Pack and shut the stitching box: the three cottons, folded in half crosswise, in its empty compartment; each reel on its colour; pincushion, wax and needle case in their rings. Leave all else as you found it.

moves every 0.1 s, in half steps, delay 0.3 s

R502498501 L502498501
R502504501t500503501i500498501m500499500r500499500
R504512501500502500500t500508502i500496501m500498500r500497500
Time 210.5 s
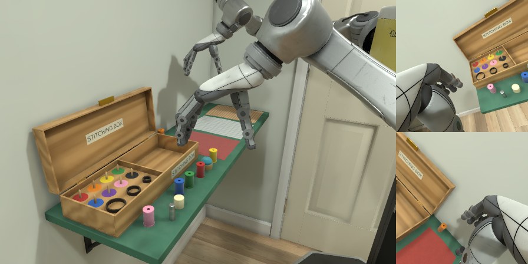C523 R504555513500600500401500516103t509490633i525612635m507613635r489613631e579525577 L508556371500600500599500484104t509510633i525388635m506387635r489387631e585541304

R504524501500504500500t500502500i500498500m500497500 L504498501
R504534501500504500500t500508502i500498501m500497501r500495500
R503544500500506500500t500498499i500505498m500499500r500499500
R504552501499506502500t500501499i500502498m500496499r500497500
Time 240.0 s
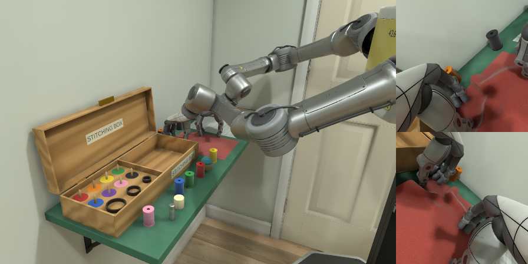C523 R512621528501600500404501528055t513515634i525587636m506587635r489587631e597551583 L481621505500600500583500444027t515471634i525428635m506427635r489427631e545568413

R502502497500500500500 Li499500500
L501502498
L498502499
Ri501499500m500499500 L495502496
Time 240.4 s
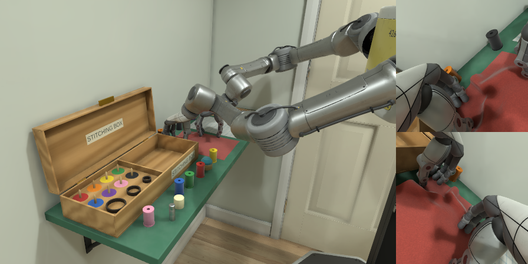C523 R512621528500600500404500528055t513515634i525587636m506587635r489587631e597552582 L481621505500600500583500444027t515471634i525428635m506427635r489427631e546568413

L492502497t500499500
L492502497
L491502496
L491502496
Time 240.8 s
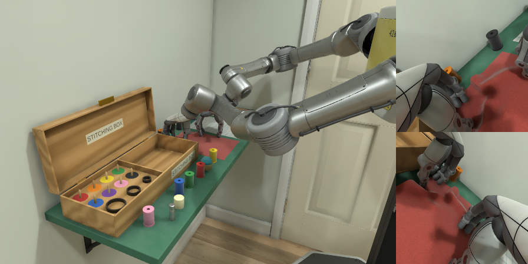C523 R512621528500600500404500528055t513515634i525587636m506587635r489587631e597552582 L481621505500600500583500444027t515472634i524429635m506428635r489427631e545568413

Ri500499499 L490502497t500498500i501498501
L490502497t500497500
L492502497
Ri500501501 L495502496t501497499i500496500
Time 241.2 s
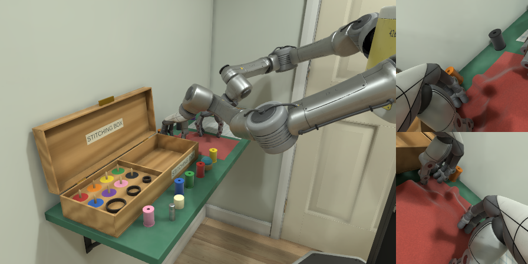C523 R512621528500600500404500528055t513515634i525586636m506587635r489587631e597552582 L479621505500600500583500444028t515472634i524429635m506428635r489427631e545567414

Lt501497499
Lt501497499i500496500
Li500496501
Ri499500500m500498500
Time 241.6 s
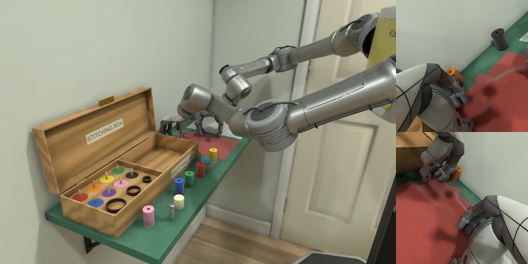C523 R512621528500600500404500528055t513515634i525586635m506587635r489587631e597552582 L477621505500600500583500444027t515471634i525429635m506428635r489427631e545566415

hold
Lt500501500
Ri500501500 L501500496t500502500i500495501m500498500r500499500
Rm501499500 L504496495m500498501
L506490495t499504501i500493501m500496501r500497500
L512484494i500494500m500498500
L519482492i500499500m500498500r500498500
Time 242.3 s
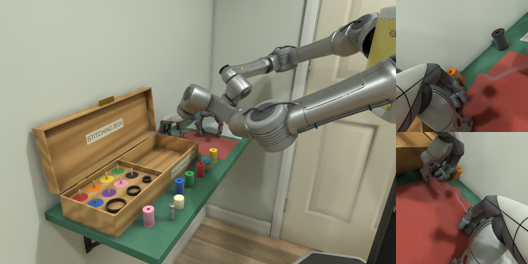C523 R512621528500600500404500528054t513515634i525586636m506586635r489587631e597552582 L477621505500600500583500444027t515471634i525427635m507427635r489426631e545567414

L528482489t500503500i500500499m500497500r500497500
L534486485i500502500m500498500r500498500
Rm500499501 L537492485t499505500i500497500m500496500r500496500
Rt500501500 L538496484500500500500t500501500i500499500m500499500r500499500
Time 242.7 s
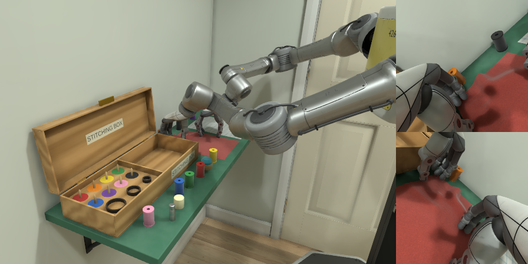C523 R512621528500600500404500528054t513515634i525586636m507586635r489587631e597552583 L480619504500600500583500444035t514474635i525421636m507424636r489424631e545568411

L541498483t499504500i500496500m500496500r500496500
L541500483t500501500i500499500m500499500r500499500
L538506484t499504500i500496500m500496500r500496500
L533510483t500501500i500499500m500499500r500499500
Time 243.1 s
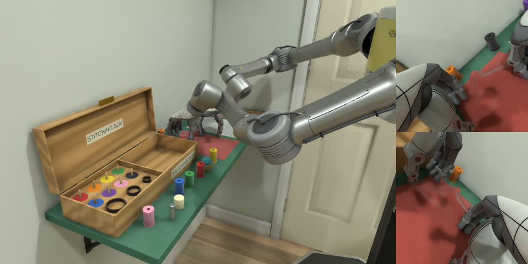C523 R512621528500600500404500528054t513515634i525586636m507586636r489587631e597552583 L488617501499600500583501444041t514478635i525420635m507421636r489420631e546572404

Rt500499500 L527512488t499504500i500497500m500496500r500496500e505510486
L520512490i500497500r500496500e504506491
L513510493e504504495
Rm499500500 L509506494
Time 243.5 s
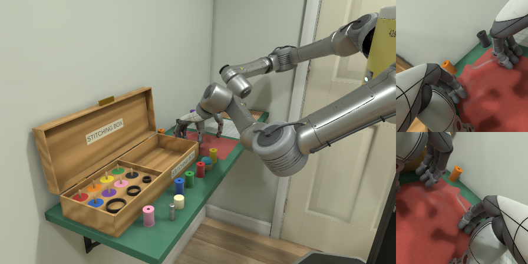C523 R512621528500600500404500528054t513516634i525587636m507586636r489587631e597552583 L495619498499600500583501444047t513481635i525417636m507417636r489417631e549576400

hold
L501500498
hold
Ri500499500
